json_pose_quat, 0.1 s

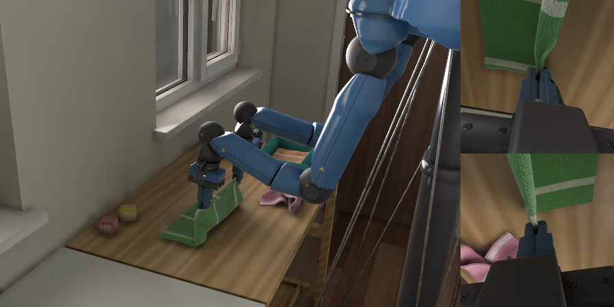R 501 -19 114, 7 0 -100, 100 -2 7, 4. L 502 213 117, 8 0 -100, -100 -1 -8, 6. Base. Camera -154 1469 875, 39 -84 -39, -90 -43 4
{"right": {"position": [0.501, -0.019, 0.114], "rotation": [0.025, 0.715, 0.698, 0.026], "gripper": 0.004}, "left": {"position": [0.502, 0.213, 0.117], "rotation": [0.028, -0.710, 0.703, -0.029], "gripper": 0.006}, "base": [0.000, 0.000, 0.000]}

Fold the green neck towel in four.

{"right": {"position": [0.518, -0.020, 0.115], "gripper": 0.000}, "left": {"position": [0.518, 0.213, 0.118], "rotation": [0.028, -0.713, 0.700, -0.029], "gripper": 0.005}}
